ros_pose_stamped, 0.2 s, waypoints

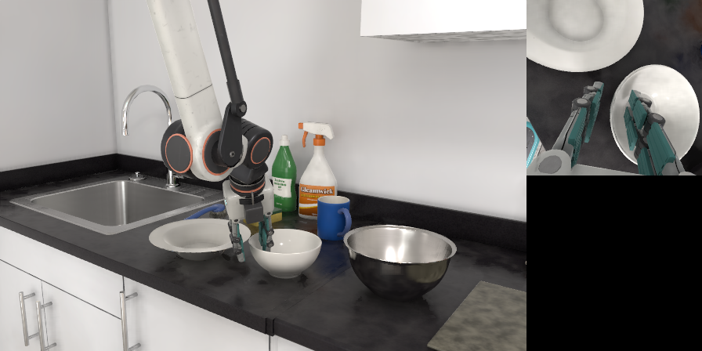R 475 515 69, 9 46 -88, 98 9 15, 40. Camera 377 -403 412, 13 97 -22, 99 -13 0
pose: {position: {x: 0.4751, y: 0.5154, z: 0.0689}, orientation: {x: -0.641, y: -0.729, z: -0.208, w: 0.120}}
gripper: {position: 0.0400}

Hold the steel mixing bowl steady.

pose: {position: {x: 0.4755, y: 0.5149, z: 0.0685}, orientation: {x: -0.641, y: -0.729, z: -0.208, w: 0.120}}
